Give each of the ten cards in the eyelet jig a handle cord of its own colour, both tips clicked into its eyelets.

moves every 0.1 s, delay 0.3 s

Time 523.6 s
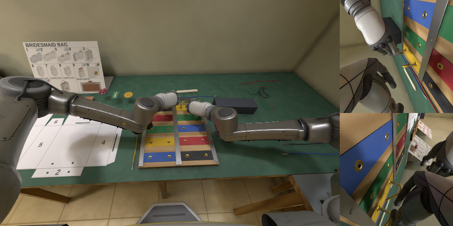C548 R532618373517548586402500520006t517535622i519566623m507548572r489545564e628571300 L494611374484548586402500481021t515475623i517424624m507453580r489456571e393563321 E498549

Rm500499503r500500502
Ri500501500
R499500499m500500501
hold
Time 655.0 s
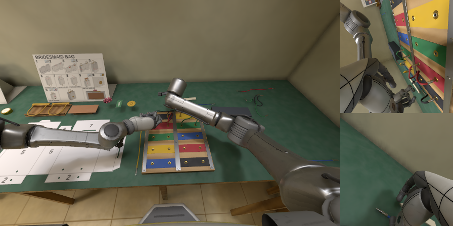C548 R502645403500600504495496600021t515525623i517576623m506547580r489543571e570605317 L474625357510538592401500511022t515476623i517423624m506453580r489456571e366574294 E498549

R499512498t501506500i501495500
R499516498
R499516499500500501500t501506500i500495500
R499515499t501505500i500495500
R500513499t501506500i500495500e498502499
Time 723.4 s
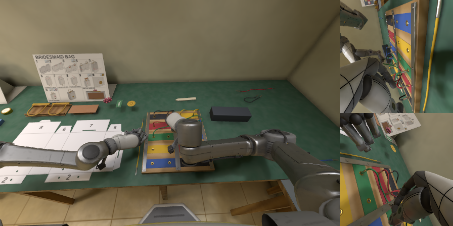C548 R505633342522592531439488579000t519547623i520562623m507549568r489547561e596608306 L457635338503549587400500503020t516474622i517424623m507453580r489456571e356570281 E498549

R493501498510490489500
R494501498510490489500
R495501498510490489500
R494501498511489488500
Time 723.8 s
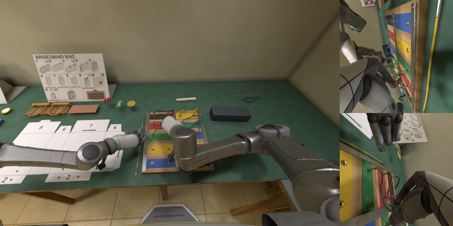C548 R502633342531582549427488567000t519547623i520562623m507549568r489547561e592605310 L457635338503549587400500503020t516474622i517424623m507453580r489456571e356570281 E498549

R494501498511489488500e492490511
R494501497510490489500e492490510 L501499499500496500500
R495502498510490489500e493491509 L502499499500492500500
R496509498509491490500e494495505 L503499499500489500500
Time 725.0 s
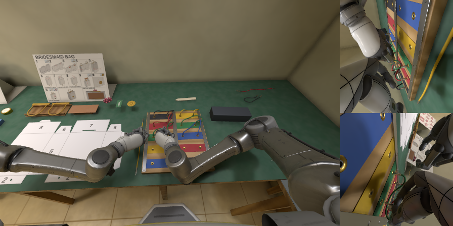C548 R497642342534549581408500539000t519547623i520562623m507549568r489547561e585602316 L457635338482548586402500479020t516474622i517424623m507453580r489456571e361579285 E498549

hold
hold
L502499499
R501499499t501508497i501490495m500500499
L501499499
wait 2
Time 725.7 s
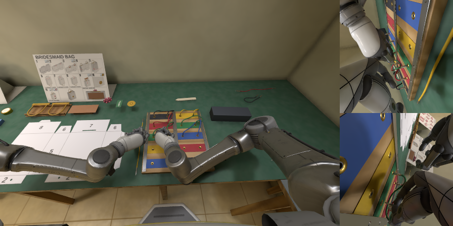C548 R496642342534549580408500539000t519547623i520562623m507549568r489547561e585602316 L457635338481548586402500479020t516474622i517424623m507453580r489456571e361579285 E498549

R503501499
R504503498
R503504498
R501504498t500505497i501493496
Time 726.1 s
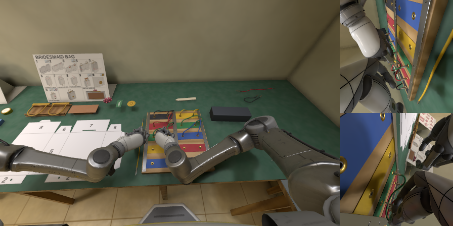C548 R496642342534549580408500539000t519546623i519562623m507549567r489547561e585602316 L457635338481548586402500479020t516474622i517424623m507453580r489456571e361579285 E498549

R500503498t500503499i501496498m500500501
R499503497r500499501
R499502496m500500502
R499502496
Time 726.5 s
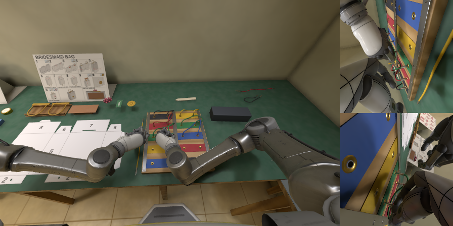C548 R497644342534549580408500539000t519546623i519562623m507548567r489547561e585603315 L457635338481548586402500479020t516474622i517424623m507453580r489456571e361579285 E498549

R500501497t501506497i501495497
Rt501507497i501494497m500500499
Rt501508497i501493496r500501499
Rt501508496i502492496
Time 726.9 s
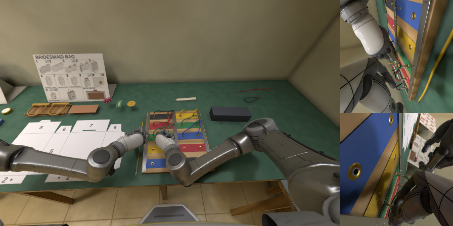C548 R497645341534549580408500539000t519546623i519561623m507548569r489546561e585604314 L457635338481548586402500479020t516474622i517424623m507453580r489456571e361579285 E498549

Rt501511495i502489494
Rt502517492i503484491
R501500499t502518491i503483490
R501501499t502519491
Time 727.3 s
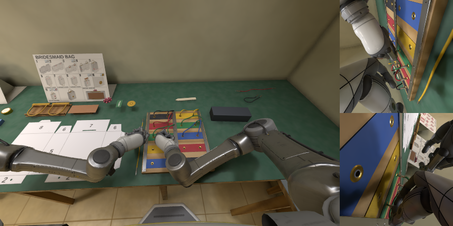C548 R496645341534549580408500539000t519546623i519561623m507548568r489547561e585604314 L457635338481548586402500479020t516474622i517424623m507453580r489456571e361579285 E498549

R501503500t502519490
R501503500t502519490
R500503500t502519490
R500502499t502519490
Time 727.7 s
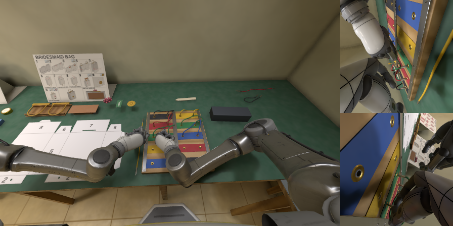C548 R497645341534549580408500539000t519546623i519561623m507548568r489547561e585604314 L457635338481548586402500479020t516474622i517424623m507453580r489456571e361579285 E498549

Rt502519491
Rt502519491
Rt502519491
Rt502521489i504481488
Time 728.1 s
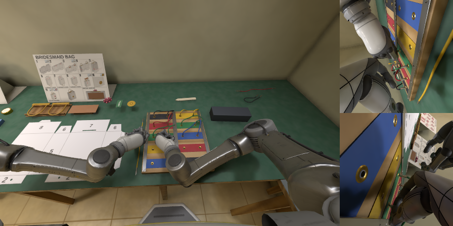C548 R497646341534549580408500539000t519546623i519561623m507548568r489547561e585604314 L457635338481548586402500479020t516474622i517424623m507453580r489456571e361579285 E498549

Rt504529483i506474482
Rt504530482i506473481
R501501500t504530482
R501502499t504530481i506473480
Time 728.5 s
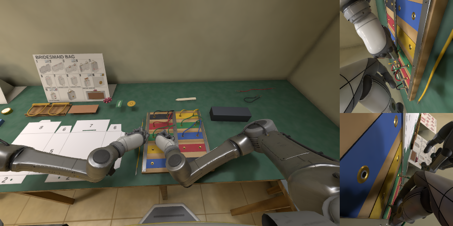C548 R497646341534549580408500539000t519546623i519561623m507548568r489547561e585604314 L457635338481548586402500479020t516474622i517424623m507453580r489456571e361579285 E498549

R500504499t504530481
R500507499t504529482
R501508499t504530481
R501507500t504530482
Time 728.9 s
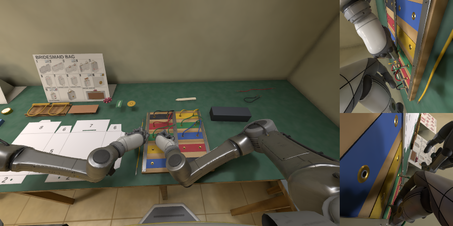C548 R497646341534549581408500539000t519546623i519561623m507548568r489547561e585605314 L457635338481548586402500479020t516474622i517424623m507453580r489456571e361579285 E498549

Rt504530482
Rt504530481i506474482
Rt504530481
Rt504530480
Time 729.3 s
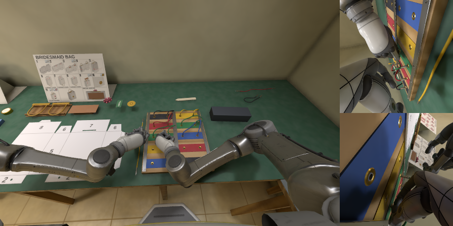C548 R497647341534548581408500539000t519546623i519561623m507548568r489547561e585605314 L457635338481548586402500479020t516474622i517424623m507453580r489456571e361579286 E498549

Rt504530481
Rt504530481
Rt503525485i505478486 L501498500
R501504500t501510496i502491496 L500493506
R501502500t500499500i500501500 L500487512
R501501499 L500484515
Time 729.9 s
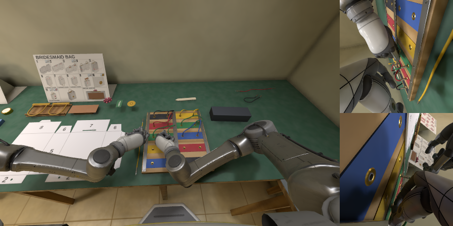C548 R496647341533548581408500538000t519546623i519561623m507548568r489547561e585605314 L457635338481548586402500479020t516474622i517424623m507453580r489456571e361579286 E498549

R500497498t500498500 L501484513
R498489492i500501500e495497504 L501490507
R495481485t499497500i499503500
R494471489t499491499i499507500m500499505r500498505 L500499499
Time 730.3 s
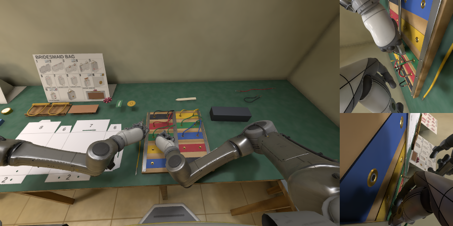C548 R497648340534549580408500539000t519545623i519562623m507548568r489547561e585605313 L457630343481548585402500479020t516474622i517424623m507453580r489456571e361575287 E498549

R496463498t498488499i498510500m500498508r500499506
R499464503t498487499i499511500m500498508r500499506e497484512
R501471503t498489500i498511500m500500506r500499505
R501483502i499506500m500501504r500498504
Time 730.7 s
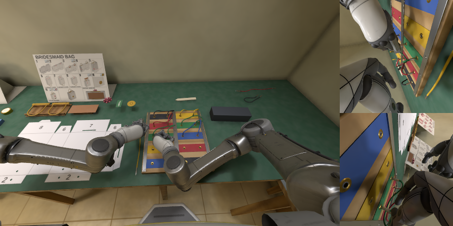C548 R495639337533549580408500538002t518539622i518567623m507547571r489545563e582605315 L457629344482548586402500479020t516474622i517424623m507453580r489456571e361573288 E498549

Rm500501503r500499503
Ri500499500r500499502
Ri500498500
Ri500497501
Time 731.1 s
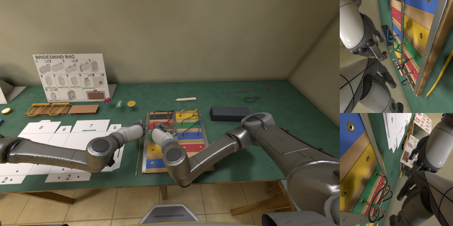C548 R494629338534549580408500538020t516526622i517579623m507547579r489544570e581600318 L457629344481548586402500479020t516474622i517424623m507453580r489456571e361574287 E498549

hold
Ri500499500
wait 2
B500497500
B500487500
B500471500
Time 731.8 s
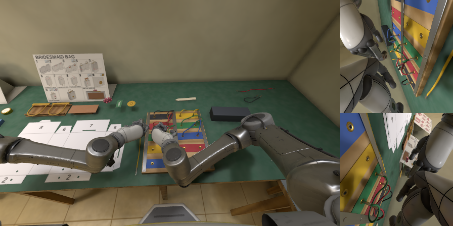C548 R494629338534549580408500539020t516526622i517576623m507547580r489543571e581600318 L457629344481548586402500479020t516474622i517424623m507453580r489456571e361574287 E498549

R505499499 B500457500
B500446501
B500442501
B500443501
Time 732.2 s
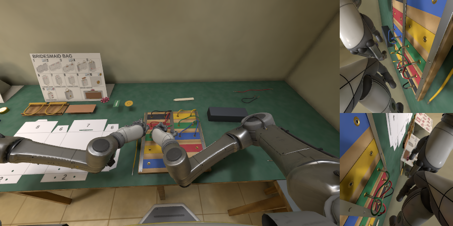C548 R496629338534549580408501539020t516526622i517576623m507547580r489543571e582600318 L458629344482548586402500479020t516474622i517424623m507453580r489456571e361574288 E498549

B500449500
B500460500
B500475500
hold
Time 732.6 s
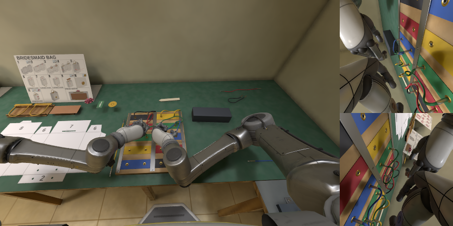C548 R494629338534549580408500539020t516526622i517576623m507547580r489543571e578600318 L456629344481548586402499479020t516474622i517424623m507453580r489456571e357574288 E498549

hold
hold
hold
hold
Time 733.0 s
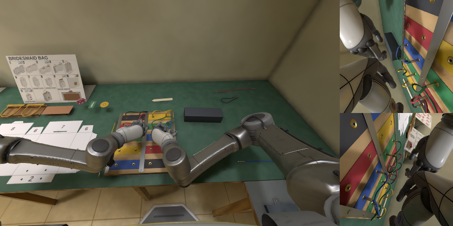C548 R494629338533549581408500538020t516526622i517576623m507547580r489543571e580600318 L456629344481548585402499479020t516474622i517424623m507453580r489456571e359574287 E498549

hold
hold
hold
R509499509499502502500t500501500
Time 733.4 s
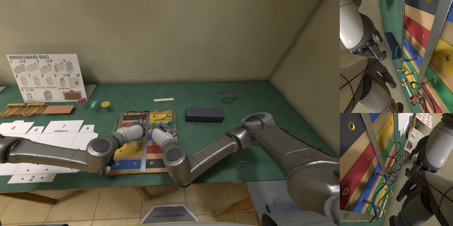C548 R494629338534549580408500539020t516526622i517576623m507547580r489543571e581600318 L457629344481548586402500479020t516474622i517424623m507453580r489456571e361574288 E498549

R520499520498505504500i500499500
R529498530497508507500t501505499i501495499m500500499r500500499
R534498536496509508500t500501500i500499500m500500501r500501500e537483494
R537498539496509508500t500503500i500498500m500500501e538479494
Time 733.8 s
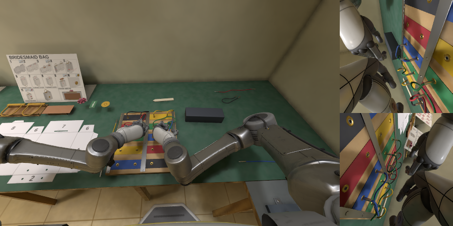C548 R497629341534550579409499540019t516526622i517576623m507547580r489543571e583599318 L457629344482548586402500479020t516474622i517424623m507453580r489456571e361574288 E498549

R538498540496509509500t500499500i500500501m500500501r500500501e538480491
R540498539496510509500e535482489
R541498537495511509500t500499500e532483488
R543498534495511510500e530483487
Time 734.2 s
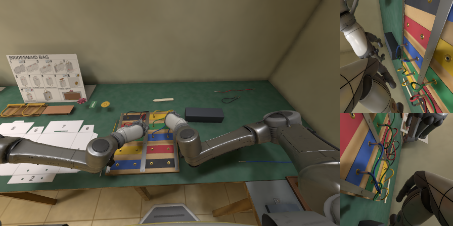C548 R513629358538560570416491554015t516529622i517573624m507547580r489544571e601591314 L457629344482548586402500479020t516474622i517424623m507453580r489456571e361574287 E498549

R545498533495511510500e528484486
R547498531495511510500e527484485
R548497529495512510500e525484485
R549497527495513511500e523485485
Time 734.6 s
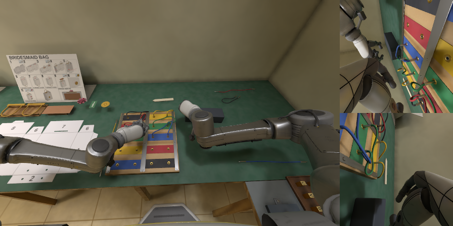C548 R528629371540569560426485566016t516528622i518573624m507547580r489543572e611586310 L457629344482548586402500479020t516474622i517424623m507453580r489456571e361574287 E498549

R548498526495513511500e520486486
R549498526495513511500e518486487
R549498527495513511500e515486489
R550498526494513511500
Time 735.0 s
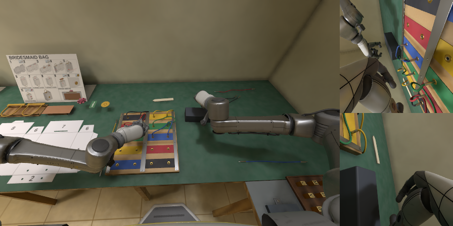C548 R548629383538580547442481579016t516528622i518573624m507547580r489543572e622579304 L457629344481548586402500479020t516474622i517424623m507453580r489456571e361573287 E498549

R550497526494513511500
R550497526495513511500
R549498526495512511500
R550498526495512510500e502487502
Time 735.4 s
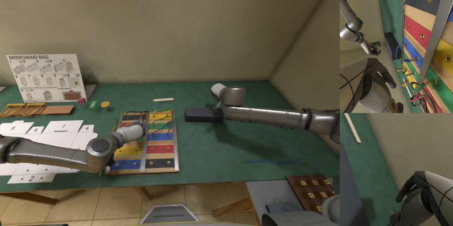C548 R569629394532589533461481590016t516528622i518573624m507547580r489543572e629572299 L457629344481548586402500479020t516474622i517424623m507453580r489456571e360573287 E498549

R549498527495513510500
R549498527495513510500
R549499526495513510500
R548505525495512510500
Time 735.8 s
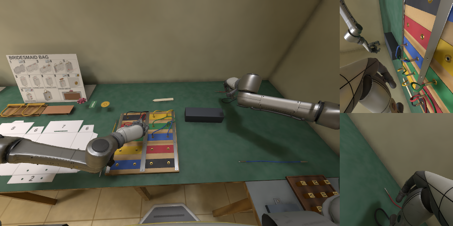C548 R589629405522595520481484597016t516528622i518573624m507547580r489543572e631567297 L457629344481548586402500479020t516474622i517424623m507453580r489456571e360574287 E498549

R545513524495511510500
R538523522496510508500
R531528518497508506500
R521528512498506503500
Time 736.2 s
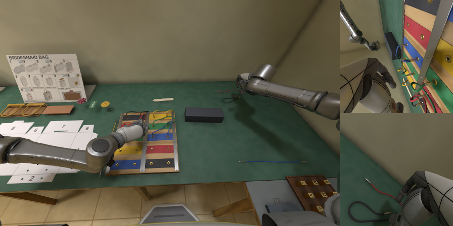C548 R611632417507599508503492600016t516528622i518573624m507547580r489543572e628565303 L457629344481548586402500479020t516474622i517424623m507453580r489456571e360574287 E498549

R513523508499504502500
R505513503499502500500
R501504500
hold
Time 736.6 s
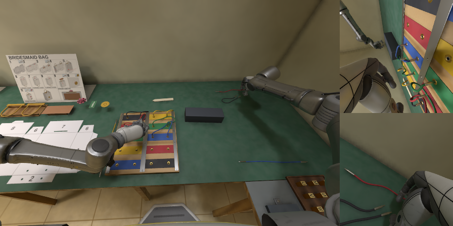C548 R621643423500600504513496599016t516528622i518573624m507547580r489543572e619571309 L457629344481548586402500479020t516474622i517424623m507453580r489456571e360574287 E498549

hold
hold
hold
hold
